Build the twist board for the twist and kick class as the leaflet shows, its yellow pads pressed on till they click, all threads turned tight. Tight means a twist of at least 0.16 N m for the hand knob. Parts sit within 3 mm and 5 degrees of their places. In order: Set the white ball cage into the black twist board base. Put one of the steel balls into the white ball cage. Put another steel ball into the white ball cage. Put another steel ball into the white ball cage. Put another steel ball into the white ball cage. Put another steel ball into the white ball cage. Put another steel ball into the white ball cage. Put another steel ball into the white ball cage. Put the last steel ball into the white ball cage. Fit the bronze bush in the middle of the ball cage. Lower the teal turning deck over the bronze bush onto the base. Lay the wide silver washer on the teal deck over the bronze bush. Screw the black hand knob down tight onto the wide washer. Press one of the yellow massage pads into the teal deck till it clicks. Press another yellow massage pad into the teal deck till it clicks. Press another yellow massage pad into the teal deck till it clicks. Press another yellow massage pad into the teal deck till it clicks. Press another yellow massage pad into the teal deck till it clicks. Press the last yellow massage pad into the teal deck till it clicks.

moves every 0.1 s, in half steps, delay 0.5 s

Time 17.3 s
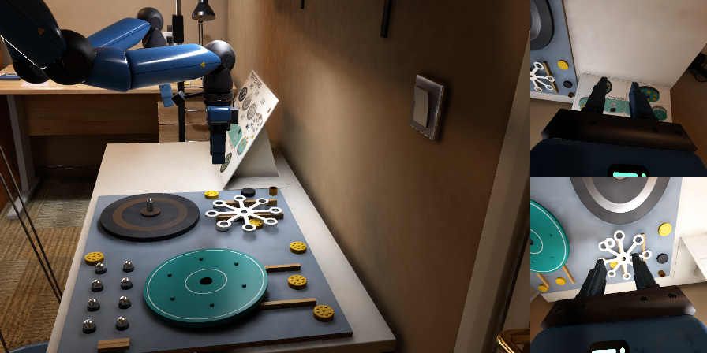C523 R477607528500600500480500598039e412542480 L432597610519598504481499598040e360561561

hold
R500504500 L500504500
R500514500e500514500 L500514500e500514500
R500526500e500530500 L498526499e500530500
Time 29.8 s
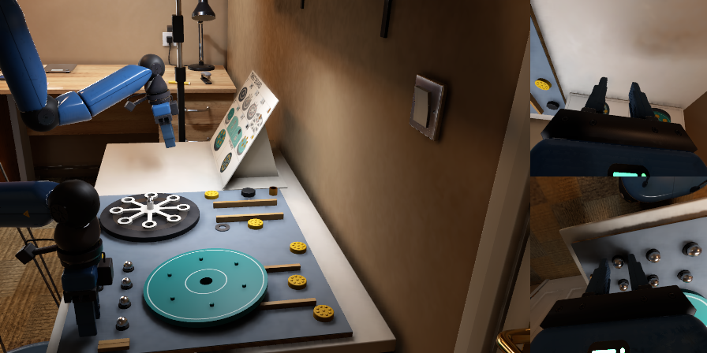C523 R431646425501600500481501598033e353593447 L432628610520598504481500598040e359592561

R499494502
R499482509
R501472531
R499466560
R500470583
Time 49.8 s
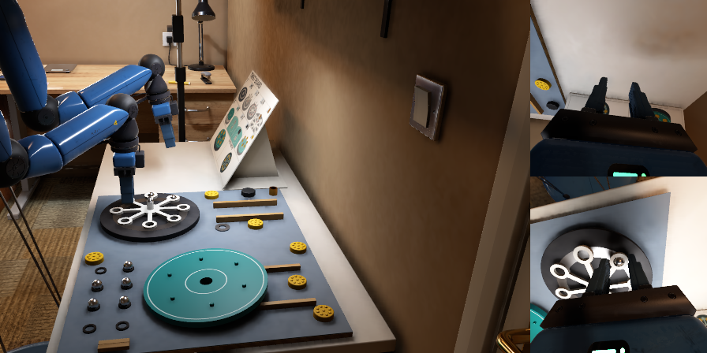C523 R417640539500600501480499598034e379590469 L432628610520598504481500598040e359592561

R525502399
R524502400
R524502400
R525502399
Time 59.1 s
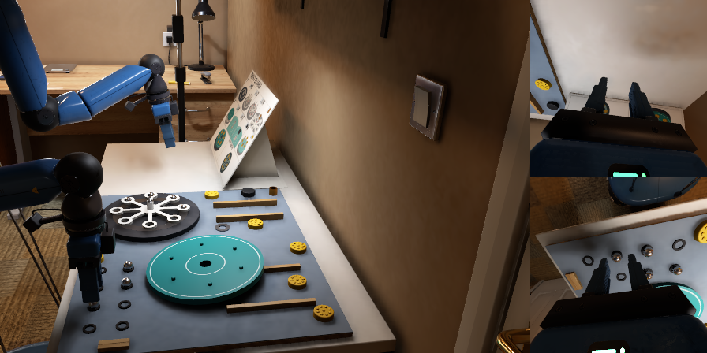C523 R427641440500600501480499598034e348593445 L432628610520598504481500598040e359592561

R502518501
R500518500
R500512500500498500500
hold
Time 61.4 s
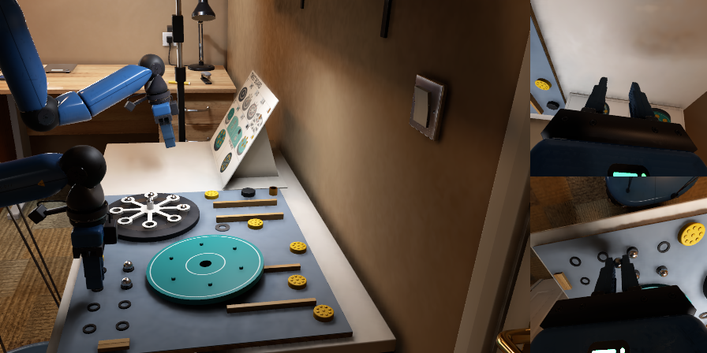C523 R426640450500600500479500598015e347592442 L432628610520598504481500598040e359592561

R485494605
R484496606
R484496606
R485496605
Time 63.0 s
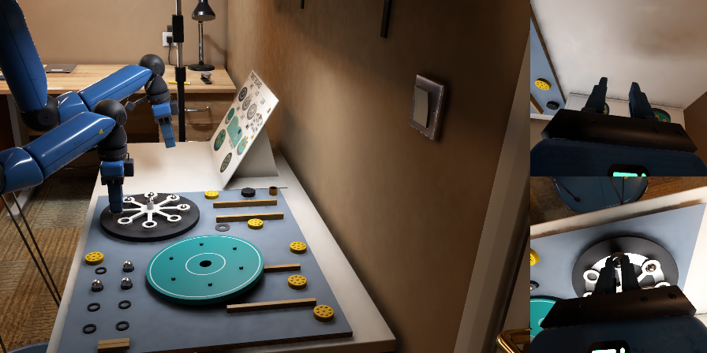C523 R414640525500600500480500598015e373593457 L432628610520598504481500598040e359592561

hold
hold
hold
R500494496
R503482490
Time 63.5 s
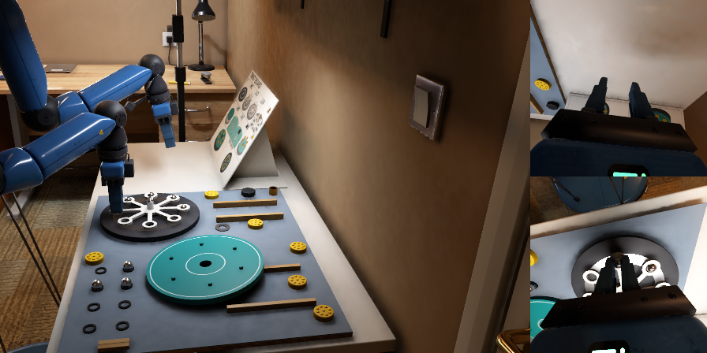C523 R415641525500600500480499598018e373593457 L432628610520598504481500598040e359592561

R510478471
R519480444
R528488421
R533496405
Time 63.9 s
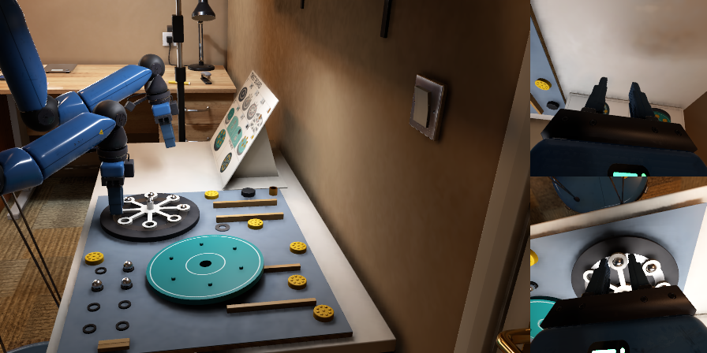C523 R415641525500600500480499598034e373593457 L432628610520598504481500598040e359592561

R535500398
R536502396
R536502396
R536502396
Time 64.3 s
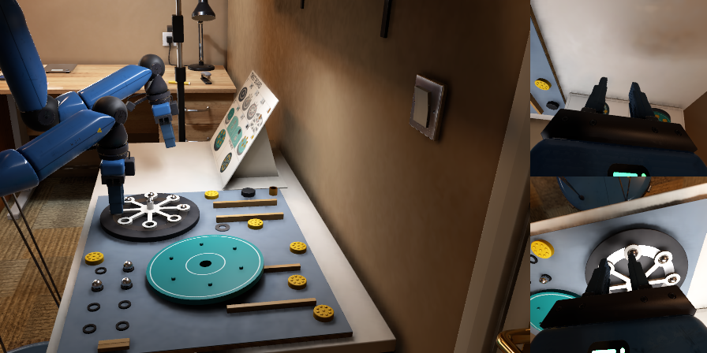C523 R417637518500600501480499598034e372594453 L432628610520598504481500598040e359592561

R537504394
R537504394
R536506400
R531512412
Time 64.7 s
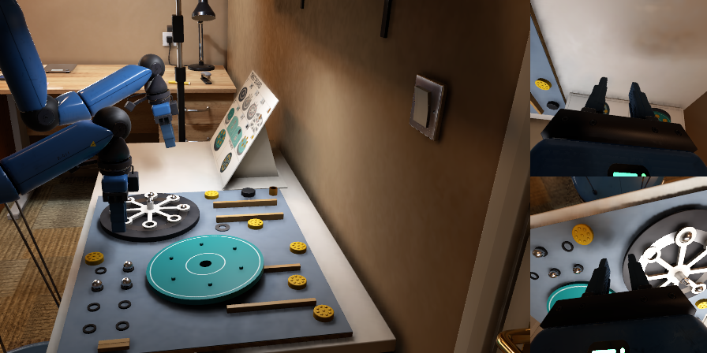C523 R425636493499600501480499598034e366594444 L432628610520598504481500598040e359592561

R523518433
R516522461
R508520482
hold
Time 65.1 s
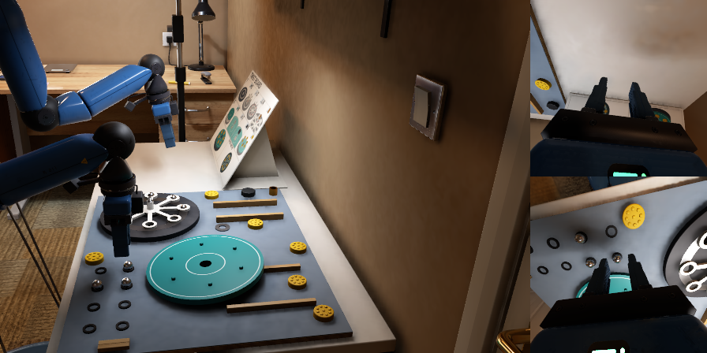C523 R433637470499600501480499598034e360594442 L432628610520598504481500598040e359592561

hold
hold
R500508500
R502516501
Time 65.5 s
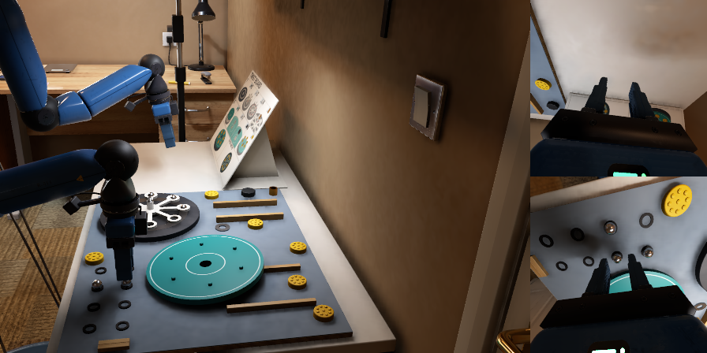C523 R438641458500600501480499598034e360594443 L432628610520598504481500598040e359592561

R502520501
R500518500498498499500
R499510502
hold
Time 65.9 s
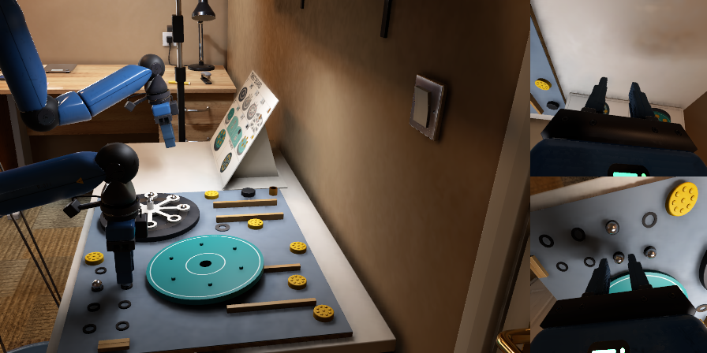C523 R438642457500600500480499598034e360594443 L432628610520598504481500598040e359592561

R500500500
hold
R500500500500500500466
hold
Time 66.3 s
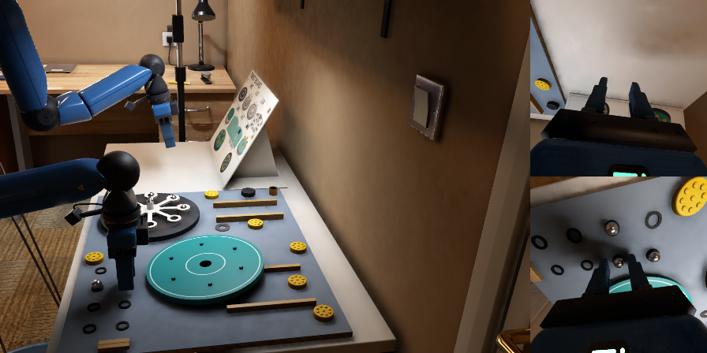C523 R438646457500600500480500598034e360594443 L432628610519598504481500598040e359592561

hold
hold
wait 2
R500496500
R501484503
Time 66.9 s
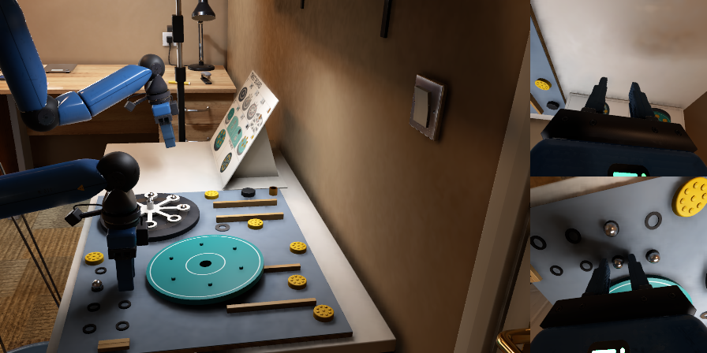C523 R438646458500600500479500598027e360594443 L432628610520598504481500598040e359592561

R501470510
R507458532
R511454555
R517464582
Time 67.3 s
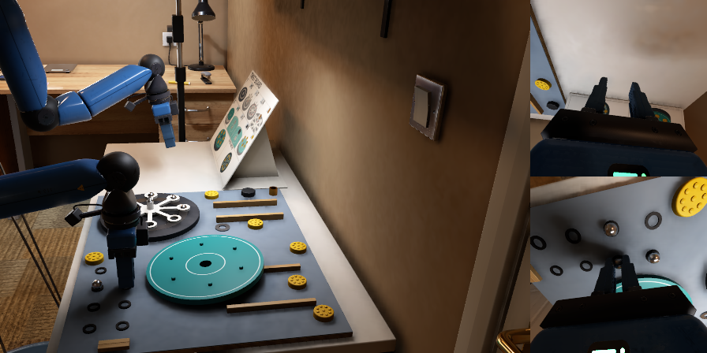C523 R438646458500600500479500598015e360594443 L432628610520598504481500598040e359592561

R522478601
R524484609502502501500
R524486609
R522490608
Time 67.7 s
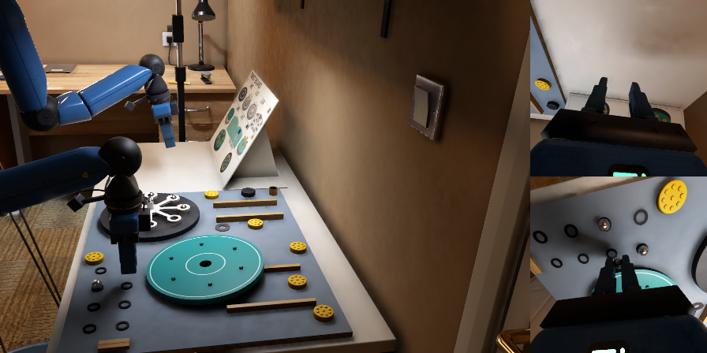C523 R439639463500600499479501598015e362594443 L432628610520598504481500598040e359592561

R522494608
R523502606
R521512598
R515524574
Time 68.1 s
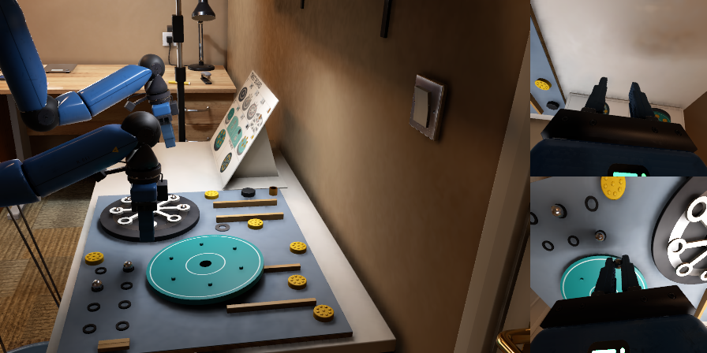C523 R444634485500600499480501598015e373594448 L432628610519598504481499598040e359592561

R511530548
R506528525
R501522505
R500512500
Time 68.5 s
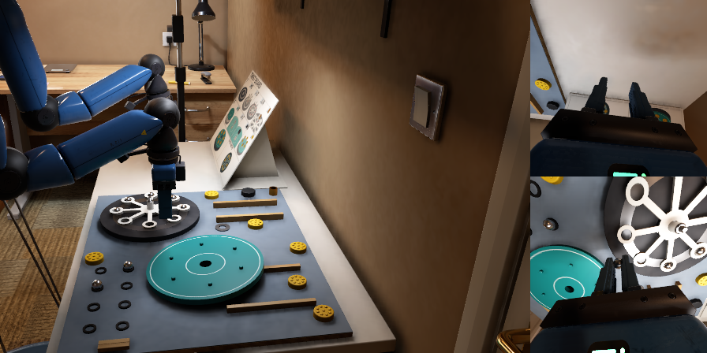C523 R449634508500600499480501598015e385591459 L432628610520598504481499598040e359592561

R500504500502500501500
hold
hold
R500498500500500500519
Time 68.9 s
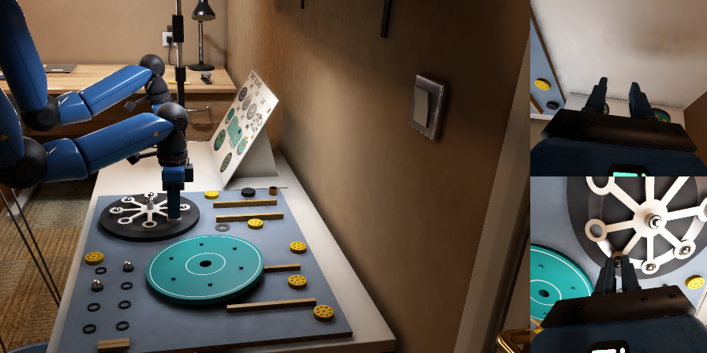C523 R451640518500600500480500598015e390588466 L432628610519598504481500598040e359592561

hold
hold
hold
hold
hold
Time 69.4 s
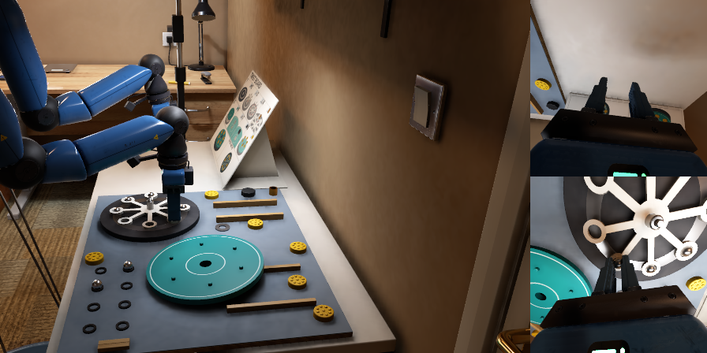C523 R451641518499600501480499598015e390588465 L432628610520598504481500598040e359592561

R499494495
R496484491
R487480474
R478480447
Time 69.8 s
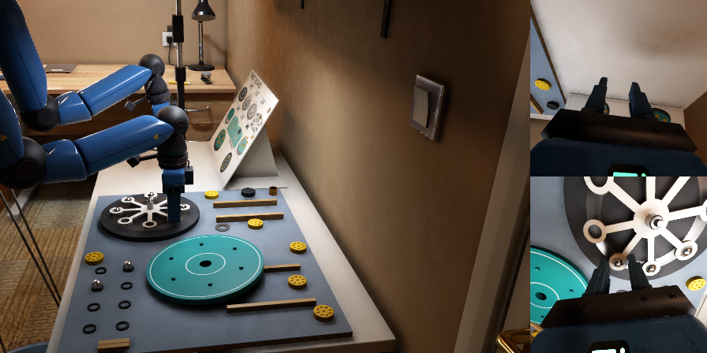C523 R451641518499600501480499598034e390588465 L432628610520598504481500598040e359592561

R469486426
R462494410
R460502402
R458504401
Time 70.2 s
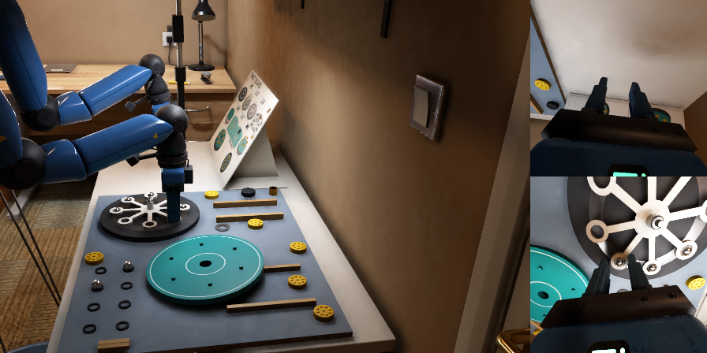C523 R450639517499600501480499598034e390588465 L432628610519598504481500598040e359592561

R458502401
R458502401
R459504404
R460504402
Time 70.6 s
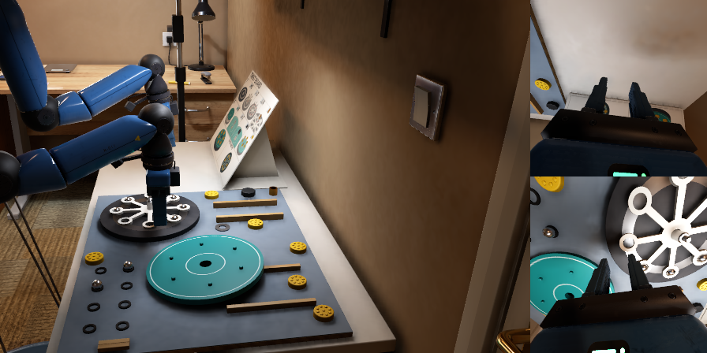C523 R444636502500600501480499598034e381592455 L432628610520598504481500598040e359592561

R462506408
R465512417
R476520439
R488524465
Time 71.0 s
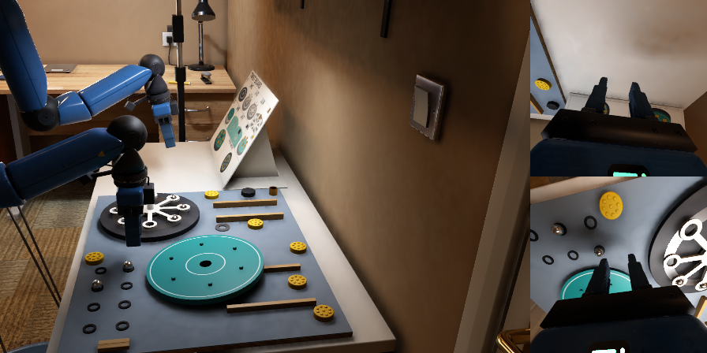C523 R435637480499600501480499598034e365594444 L432628610520598504481500598040e359592561

R495518485
R499508495
hold
hold
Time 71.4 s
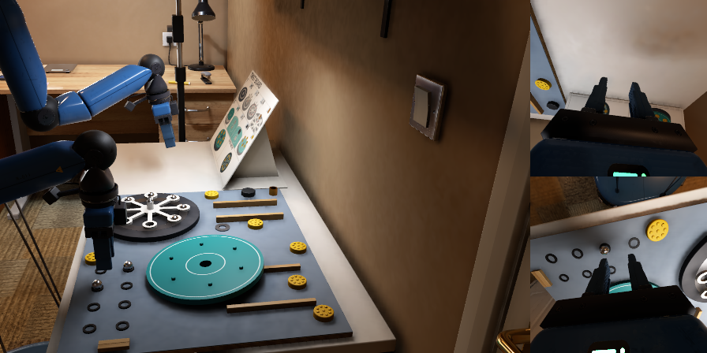C523 R426638459499600501480499598034e350593440 L432628610520598504481500598040e359592561

hold
R499508502
R499518502498500499500
R502520501
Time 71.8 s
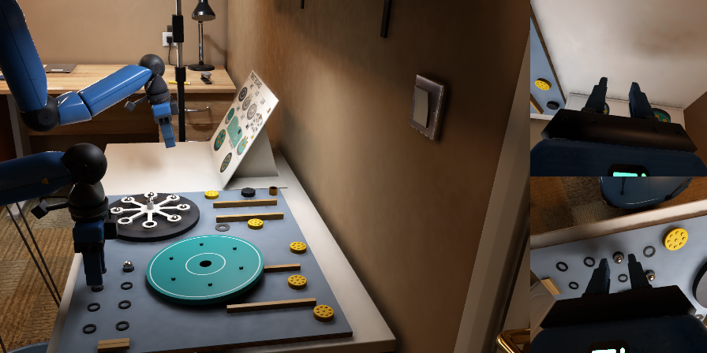C523 R424642455499600501480499598034e346592441 L432628610520598504481500598040e359592561

R502518501
R500512500501498498500
hold
R500500500500500500500
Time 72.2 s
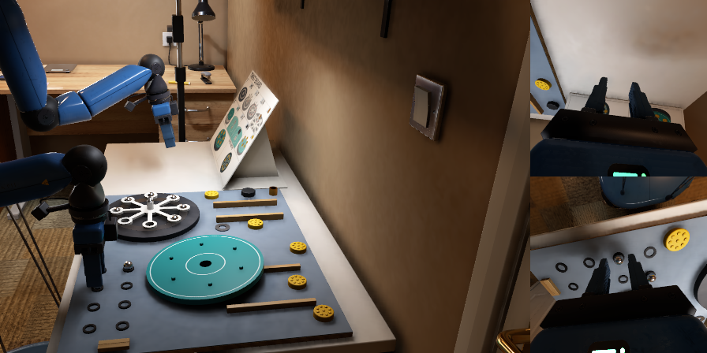C523 R424643455499600500480500598034e346592441 L432628610520598504481500598040e359592561

hold
R500498500500500500466
hold
hold
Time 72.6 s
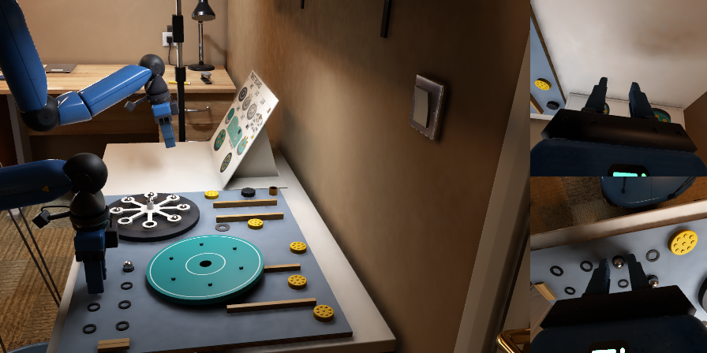C523 R424646455500600500480500598034e346592440 L432628610519598504481500598040e359592561

hold
hold
hold
R499498502
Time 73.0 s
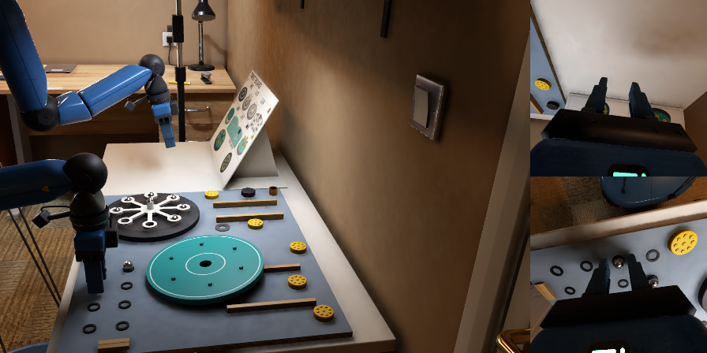C523 R424646455500600500480500598034e346592440 L432628610520598504481500598040e359592561

R500490504
R501480514
R499472537
R498472559
R496478581
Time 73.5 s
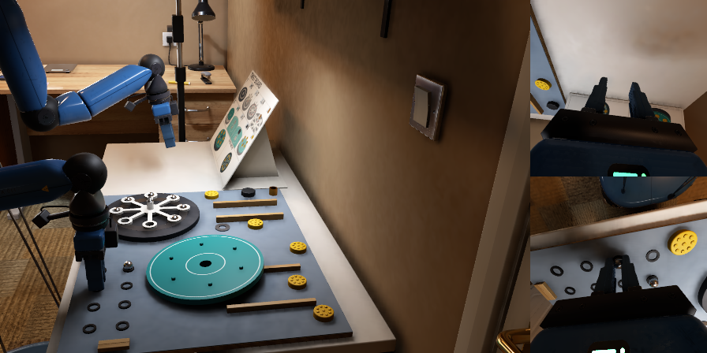C523 R424646455500600500480500598015e346592440 L432628610520598504481500598040e359592561

R498482594
R497486600
R497488600
R498488601
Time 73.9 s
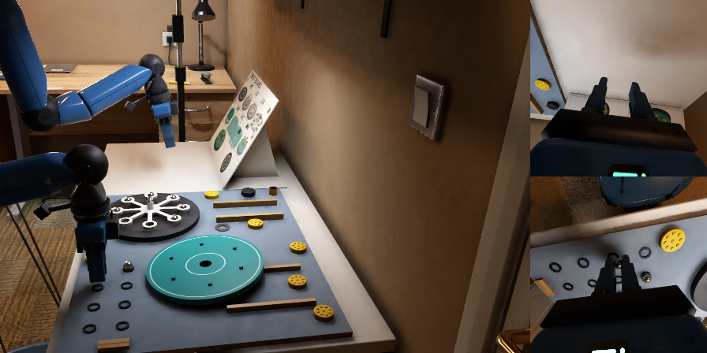C523 R424642459500600500480500598015e347592439 L432628610520598504481500598040e359592561

R497488600
R497494596
R498502590
R499510569
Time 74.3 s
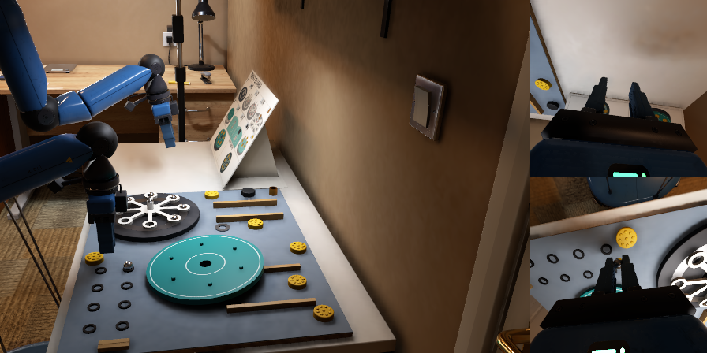C523 R424639476501600499479501598015e356594438 L432628610520598504481500598040e359592561

R500516544502500501500
R500518523
R499516509
R499510502
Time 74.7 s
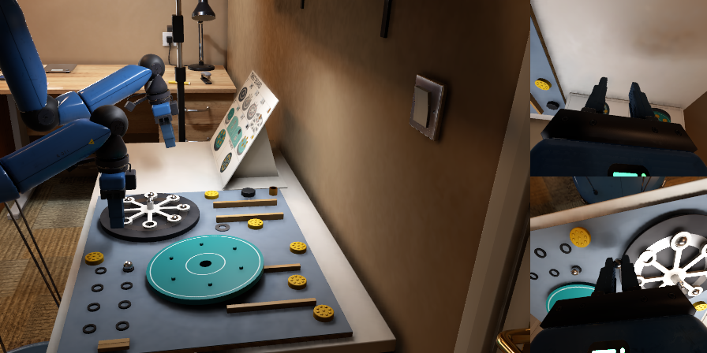C523 R423636500500600499479501598015e367594446 L432628610519598504481500598040e359592561

hold
hold
hold
R500500500500500500519
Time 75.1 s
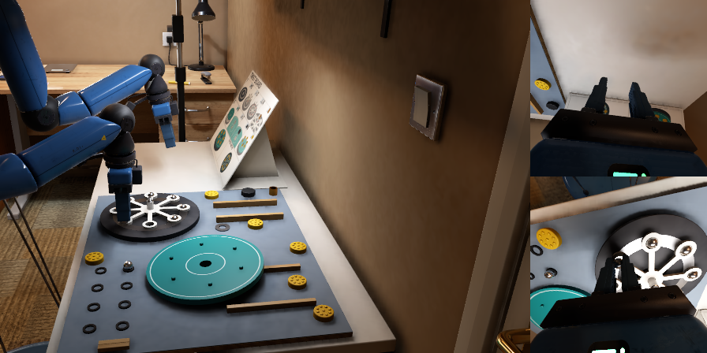C523 R423640511500600500480500598015e372594451 L432628610519598504481500598040e359592561

hold
hold
R500498500
hold
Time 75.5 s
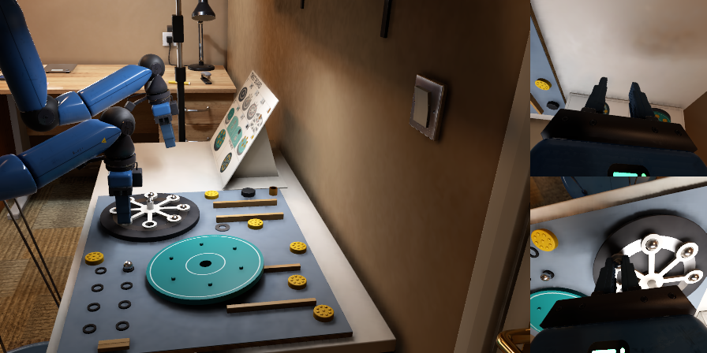C523 R423641512500600500480500598015e372594451 L432628610520598504481500598040e359592561

hold
R502494497
R502484492
R506480474
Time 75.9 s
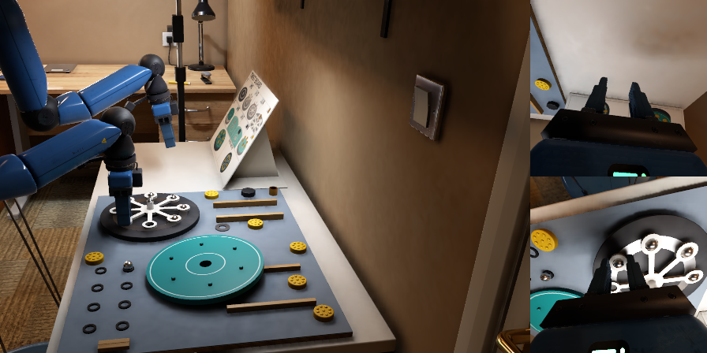C523 R423641512500600500480500598029e372594451 L432628610520598504481500598040e359592561

R515480451
R521486429
R526492413
R529500403
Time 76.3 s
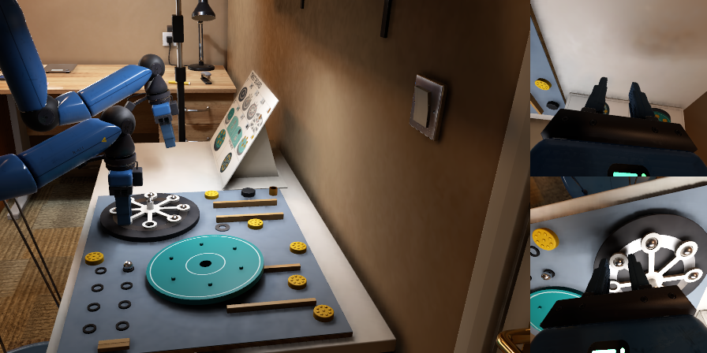C523 R423640511500600500480500598034e372594451 L432628610520598504481500598040e359592561

R530504402
R529508408
R525516422
R517522443
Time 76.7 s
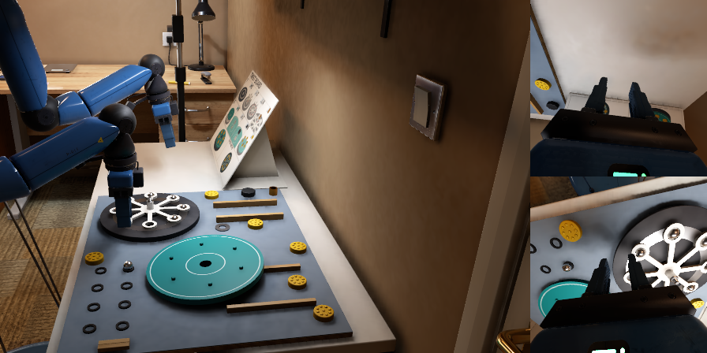C523 R426636501500600500480499598034e369594447 L432628610520598504481500598040e359592561

R510524467
R505518487
R502508497
R500502500
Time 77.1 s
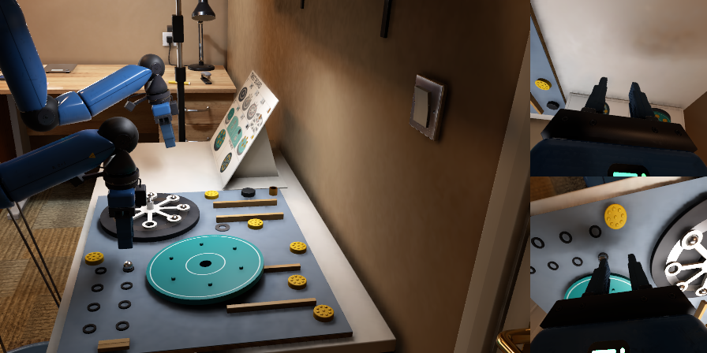C523 R433637478500600501480499598034e363594443 L432628610520598504481500598040e359592561

hold
hold
R500508500
R500516500500502500500
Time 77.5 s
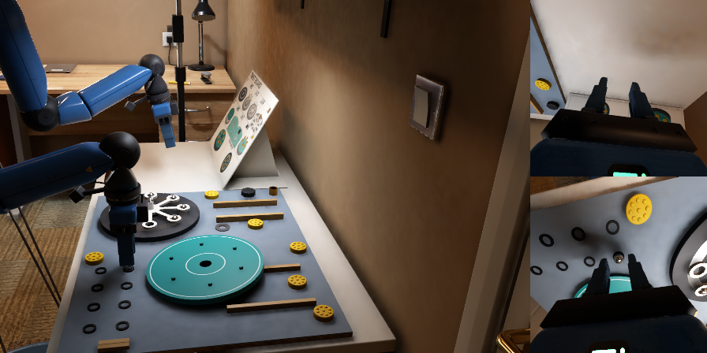C523 R435642472500600500480499598034e362594442 L432628610520598504481500598040e359592561

R500520500
R500518500
R500510500
hold
hold
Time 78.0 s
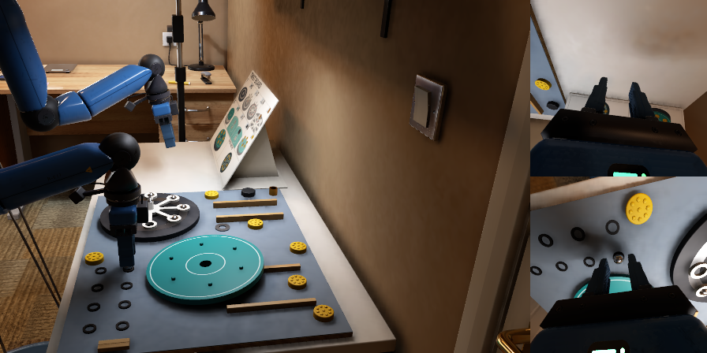C523 R435643472500600500480500598034e361594442 L432628610520598504481500598040e359592561

R500500500500500500466 L500500500500500500496
hold
hold
hold
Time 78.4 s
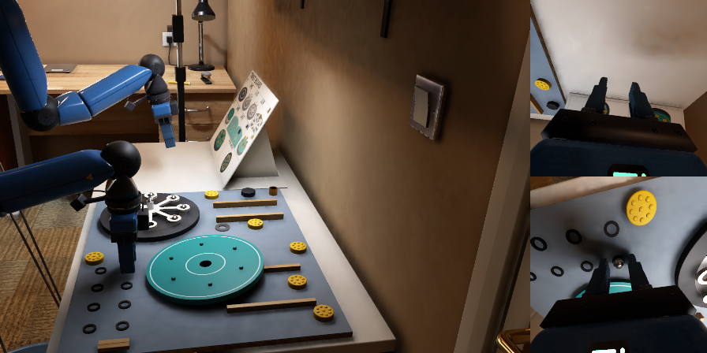C523 R435646472500600500480500598034e361594442 L432628610520598504481500598040e359592561

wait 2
R499496502 L501498498
R500486504 L507500488499500497500
R501476514 L517502475500498496500
R503468539 L532504454504494493500
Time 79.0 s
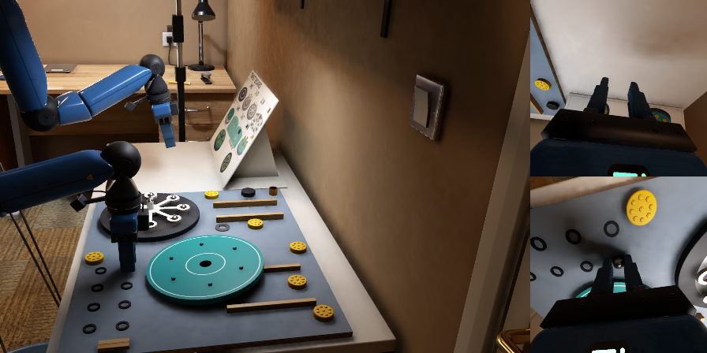C523 R435646472500600500480500598018e361594442 L432628610519598504481500598036e359592561

R506462564 L548504438504490489500
R509466584 L560506429505488487500
R509474596 L569506427506488485500
R508482597 L578506430505488484500
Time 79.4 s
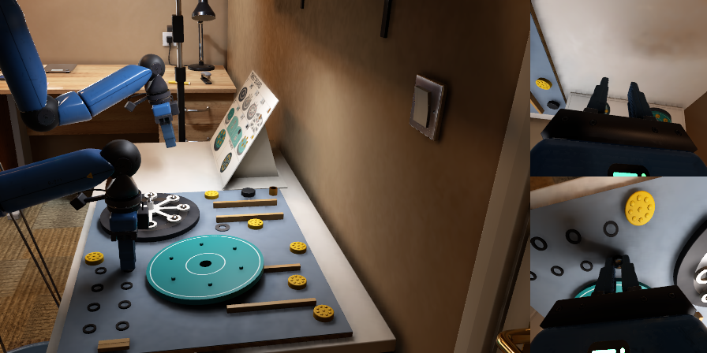C523 R435645473500600500480500598015e361594442 L433628609520598504481500598036e359593560

R506492592 L581506437505488484500
R506510573 L587506442506486482500
R505522551 L592506450506486482500
R503524527 L596506459506488482500
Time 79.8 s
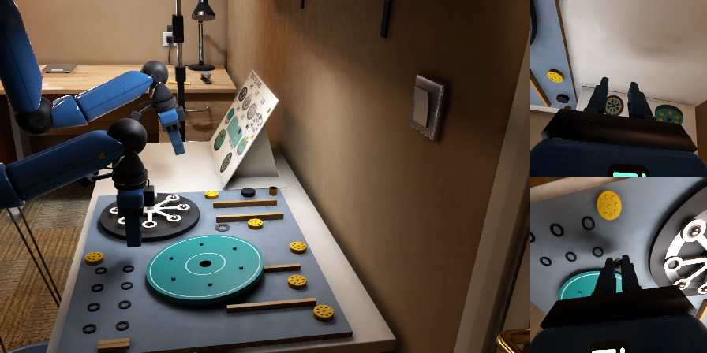C523 R436638486500600500480500598015e369594446 L442629596527596509474498597036e358593556

R501520510 L599506466507488483500
R499512502 L601504474507486483500
L603504482506486482500
L606508490505488484500
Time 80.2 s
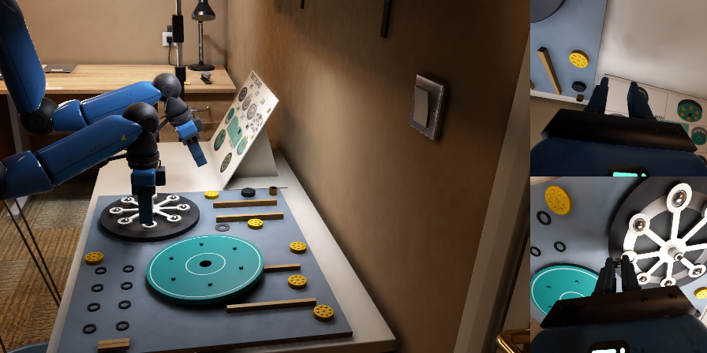C523 R437636504500600500480500598015e378593455 L458630583535592516466497594036e363592554

L603512495506488485500
L591518503505490487500
L573524506504492489500
L547524507
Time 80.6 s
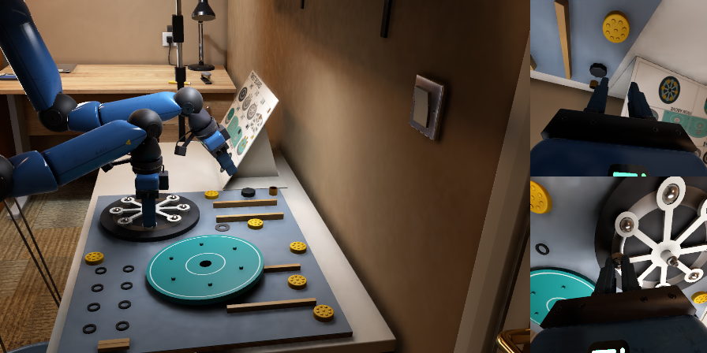C523 R438641509500600500480500598015e379592456 L482632574545585526455497589036e376589552

L522522506502498497500
L507512504
hold
hold
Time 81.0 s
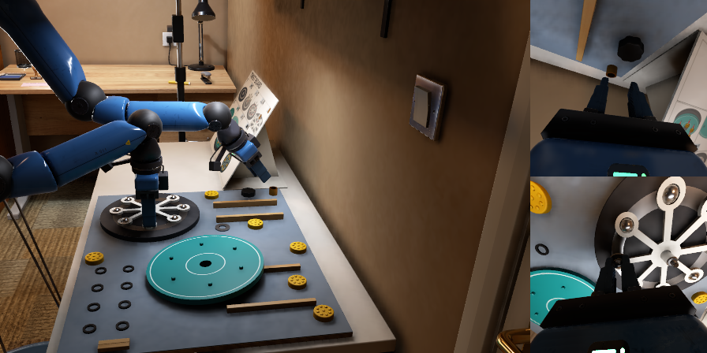C523 R438641509500600500480500598015e379592456 L502635572551579533447499585036e394580551

L499500502
hold
hold
L499498502
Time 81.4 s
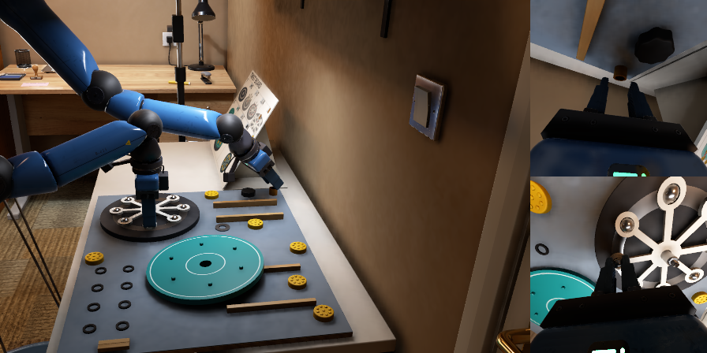C523 R438641509500600500480500598015e379592456 L511640573553577536444500583036e402574551

L500498504
hold
L500500500
hold
hold
